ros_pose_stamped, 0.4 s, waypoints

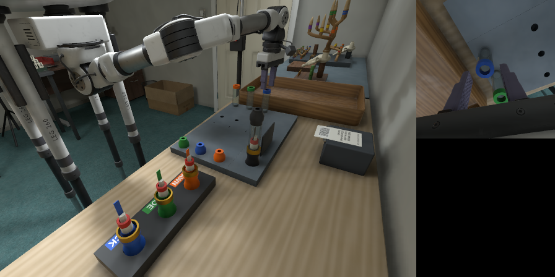R 694 433 142, 0 0 -100, -22 -97 0, 44. Camera 947 -325 387, -50 68 -54, 82 57 -4
pose: {position: {x: 0.6939, y: 0.4331, z: 0.1419}, orientation: {x: 0.994, y: -0.113, z: -0.002, w: 0.000}}
gripper: {position: 0.0442}

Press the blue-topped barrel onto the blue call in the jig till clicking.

pose: {position: {x: 0.6948, y: 0.4335, z: 0.1200}, orientation: {x: 0.994, y: -0.112, z: -0.001, w: 0.000}}
